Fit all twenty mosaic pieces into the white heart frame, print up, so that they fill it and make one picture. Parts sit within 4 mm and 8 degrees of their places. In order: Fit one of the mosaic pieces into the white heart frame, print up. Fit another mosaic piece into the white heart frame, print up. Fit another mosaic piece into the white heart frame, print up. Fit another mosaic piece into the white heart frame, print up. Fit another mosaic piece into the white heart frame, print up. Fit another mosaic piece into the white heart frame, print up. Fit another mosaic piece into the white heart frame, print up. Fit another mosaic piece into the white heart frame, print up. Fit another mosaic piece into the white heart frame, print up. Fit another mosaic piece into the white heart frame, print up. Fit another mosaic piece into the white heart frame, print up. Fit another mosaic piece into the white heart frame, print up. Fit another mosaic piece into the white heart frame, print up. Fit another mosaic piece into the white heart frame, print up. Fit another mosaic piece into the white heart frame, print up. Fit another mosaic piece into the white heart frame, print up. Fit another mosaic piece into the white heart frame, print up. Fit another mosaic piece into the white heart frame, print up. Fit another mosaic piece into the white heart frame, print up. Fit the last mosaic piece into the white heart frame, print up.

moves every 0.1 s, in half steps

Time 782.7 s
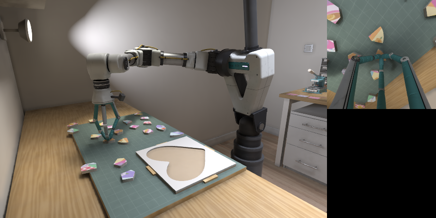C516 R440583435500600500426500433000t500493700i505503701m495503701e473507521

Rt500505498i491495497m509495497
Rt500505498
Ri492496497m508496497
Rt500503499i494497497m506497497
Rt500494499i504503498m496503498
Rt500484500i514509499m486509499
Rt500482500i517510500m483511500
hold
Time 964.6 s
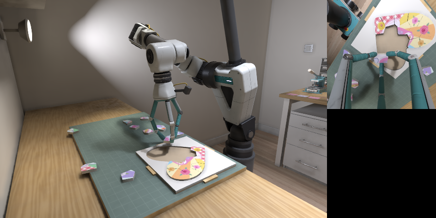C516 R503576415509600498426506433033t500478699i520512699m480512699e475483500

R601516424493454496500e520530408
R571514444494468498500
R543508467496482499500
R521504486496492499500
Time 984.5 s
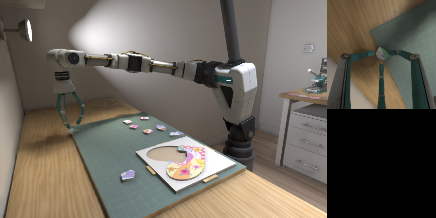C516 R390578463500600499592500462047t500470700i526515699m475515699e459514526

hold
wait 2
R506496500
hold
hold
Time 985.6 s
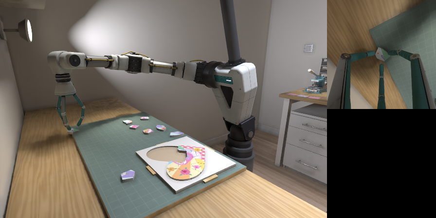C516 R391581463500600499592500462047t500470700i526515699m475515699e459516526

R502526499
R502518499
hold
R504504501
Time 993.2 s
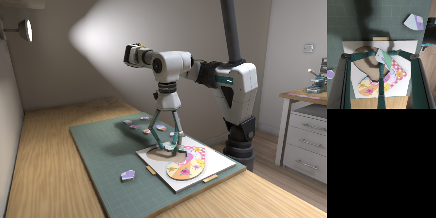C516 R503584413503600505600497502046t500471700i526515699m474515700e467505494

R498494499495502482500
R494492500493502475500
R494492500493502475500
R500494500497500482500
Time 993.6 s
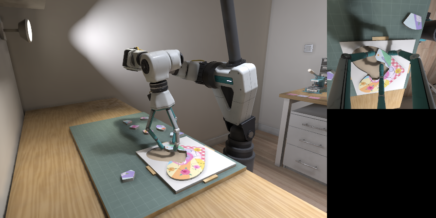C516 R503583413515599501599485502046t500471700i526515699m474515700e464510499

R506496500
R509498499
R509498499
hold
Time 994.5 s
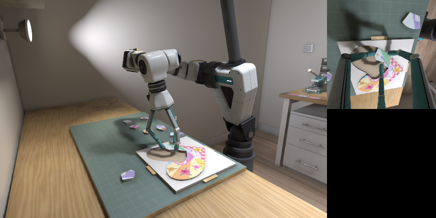C516 R504582413519598501598481502046t500471700i526515699m474515700e463511500

hold
R504482499499500510500
R506468500497500522500
R509456499499500531500
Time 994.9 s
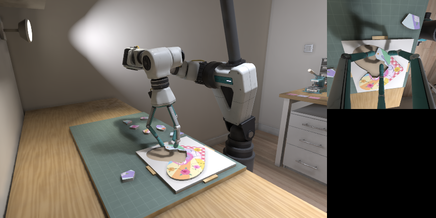C516 R504579413512599500599488502046t500471700i526515699m474515700e464509500

R510458501499500529500
R507470498500500521500
R504484499
hold
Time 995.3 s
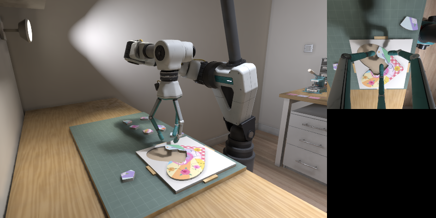C516 R504575413500600500600500502046t500471700i526515699m474515700e467501497

hold
hold
B497503500
B488511500
B477522500
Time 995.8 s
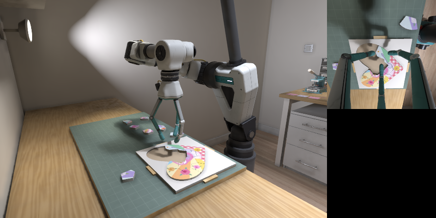C516 R504575413500600500600500502046t500471700i526515699m474515700e470501496

B469531500
B465535500
B466533500
B473526500
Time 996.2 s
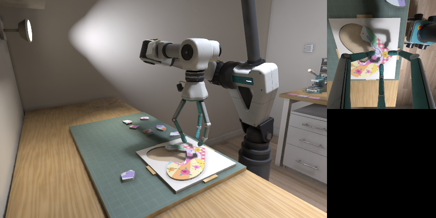C516 R526575405500600500600500502046t500471700i526515699m474515700e490501488

B485514500
hold
hold
hold
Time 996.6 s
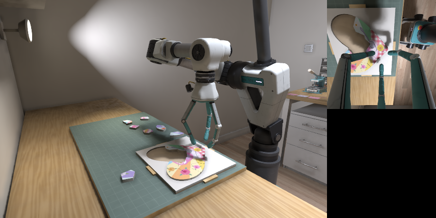C516 R530575403500600500600500502046t500471700i526515699m474515700e494502489

hold
hold
hold
hold
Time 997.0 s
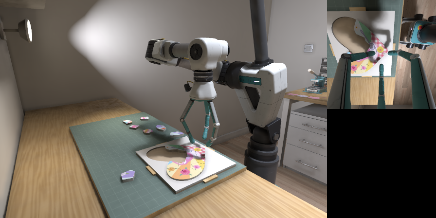C516 R530575404500600500600500502046t500471700i526515699m474515700e494501488

hold
hold
hold
R500498506
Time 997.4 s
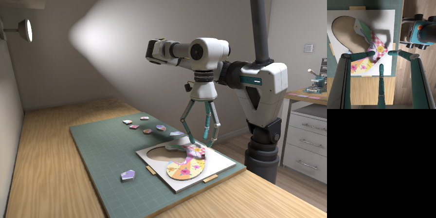C516 R530575404500600500600500502046t500471700i526515699m474515700e494501488

R495498517500502500500
R480498544500506500500
R468498572500510500500
R454498601500514500500e475504609
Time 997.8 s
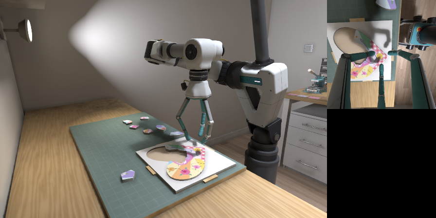C516 R526575413500600500600500498046t500471700i526515699m474515700e492502495

R445500619500516500500e477508631
R442504629502516501500e481514643
R442508629502516501500e490520643
R447512618502514501500e498522635
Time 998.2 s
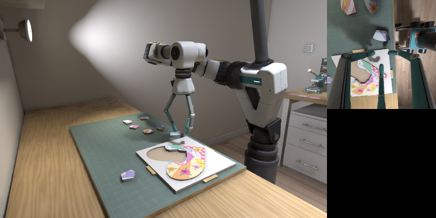C516 R517576432500600499599500490046t500471700i526515699m474515700e488504520

R454512601502514501500
R468510572
R483508543502506501500
R494504519
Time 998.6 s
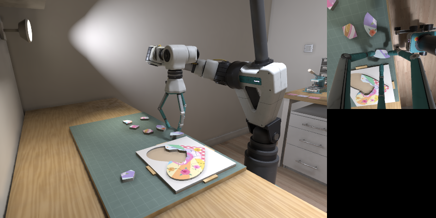C516 R510578447500600500599500483046t500471700i526515699m474515700e489507536

hold
hold
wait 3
R503498497
hold
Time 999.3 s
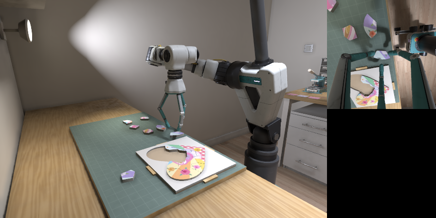C516 R510578448500600500599500483046t500471700i526515699m474515700e490507537

hold
hold
R502508499
R502518499
R500528500
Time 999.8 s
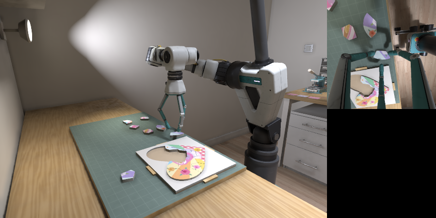C516 R510580447500600500599500483046t500471700i526515699m474515700e489508536

R502532501
R502528499
R502520499
R502510499
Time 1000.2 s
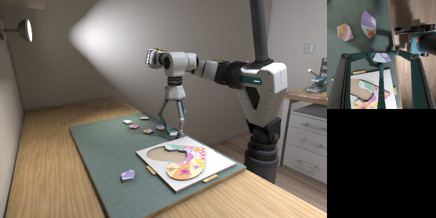C516 R510585447500600500599500483046t500471700i526515699m474515700e488511536

hold
hold
hold
Rt500506500i496498500m504498500
hold
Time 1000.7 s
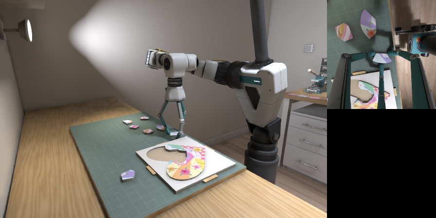C516 R510585448500600500599500483044t500472700i525514699m475514700e488511536

Rt500506500i496498500m504498500
Rt500502500i499499500m502499500
Rt500506498i493496498m507496498
Rt500509497i489493497m511493497
hold
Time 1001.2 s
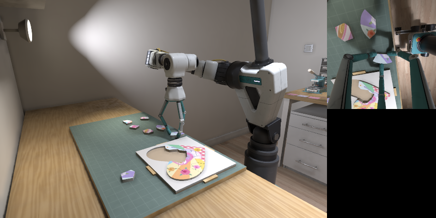C516 R510585448500600500599500483038t500477699i523514699m478513700e488511536

Rm511493497
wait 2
R502492499
R502482499500502500500
R501468496500508500500
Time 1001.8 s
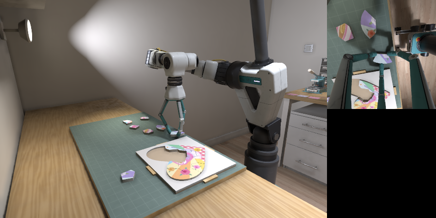C516 R510584447500600500598500483037t500477699i523513699m478513700e488511536

R499460491500516500500e506474502
R495458484501536498500
R491460474501554498500
R489470467501570498500
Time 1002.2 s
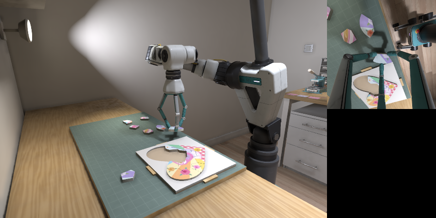C516 R508577444501600500592499460037t500477699i523513699m478513700e489506535

R486480462501580498500
R486490462501586498500e502482473
R485496462501586498500e501484475
R485498462501586498500e501486475
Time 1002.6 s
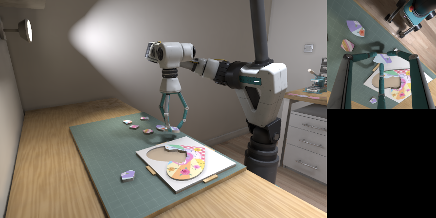C516 R505576438502600500560498420037t500477699i523513699m478513700e490502529

R485498462501586496500e502486473
R485498460501586496500e502486471
R487498460501586496500e502488471
R487498460502586499500e504486468
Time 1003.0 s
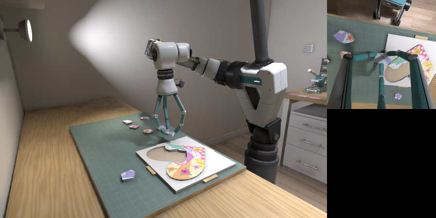C516 R503576431505600499512499401037t500477699i523513699m478513700e490499523

R485498462502586499500e504488468
R485498462503586497500e504486472
R485498462503586497500t500507498i489494496m511494496e506486468
R486496462503588497500e505488470
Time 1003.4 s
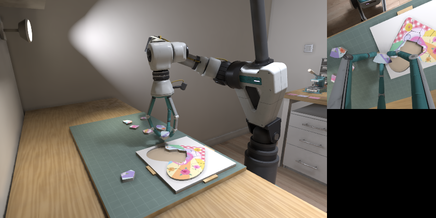C516 R500576424506600499461501408037t500477699i522513699m478513699e491496518

R487498460503586497500e506488468
R485498462503586497500e508486467
R485500462505586497500e509484465
R486504462505586497500e510488461
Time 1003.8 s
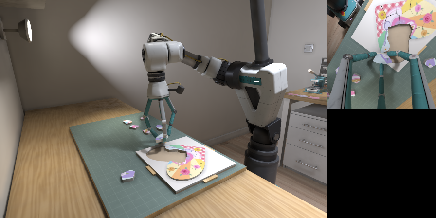C516 R497576419507600498424504435037t500477699i522513699m478513699e493493511

R486508462506586495500e510490461
R488512465506578495500
R488512469505568497500
R492512479502548499500
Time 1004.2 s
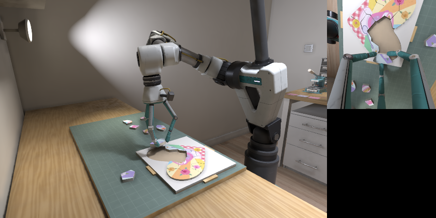C516 R494578412509600498403508478037t500477699i522513699m478513699e494491505

R496508486500530500500
R500504494500514500500
hold
hold
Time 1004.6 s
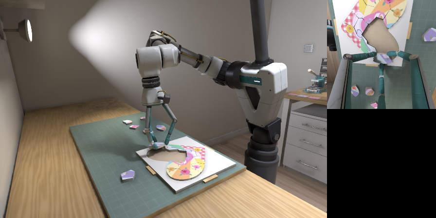C516 R493579411509600497401509492037t500477699i522513699m478513699e494491503

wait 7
R502500501
R502504501501500498500
R502506501
R502506501
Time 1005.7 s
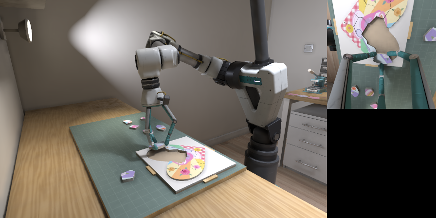C516 R493580411510599497401510492037t500477699i522513699m478513699e494492503

R502506499
R502506499
R502508499
R502508499
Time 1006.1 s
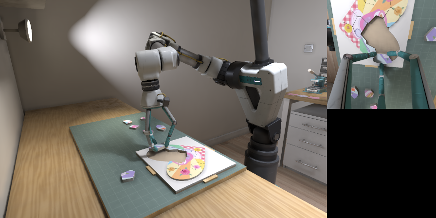C516 R493582411510599497401510492037t500477699i522513699m478513699e494492503

R504506501
R503502503
hold
R501498502t500506499i491496498m509496498
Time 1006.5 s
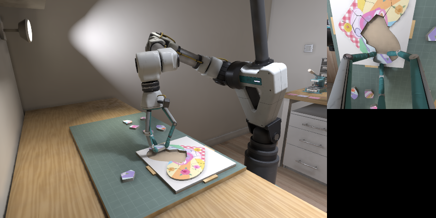C516 R493583411510599497401510492037t500477699i522513699m478513699e493493503

Rt500502499i497498499m503498499
Rt500499500i501500500m499500500
Rt500499500i501500500m499500500
Rt500498500i501501500m499501500
Rt500498500i502501500m498501500
Rt500498500
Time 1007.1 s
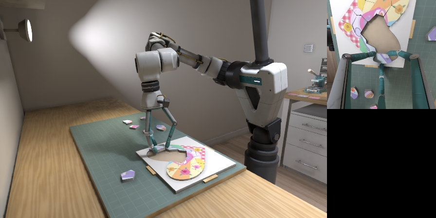C516 R493583412510599497401510492043t500474699i525514699m476514699e493493504

Rt500497500m499500500
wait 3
R502496499
R502492499
R504488499501496502500
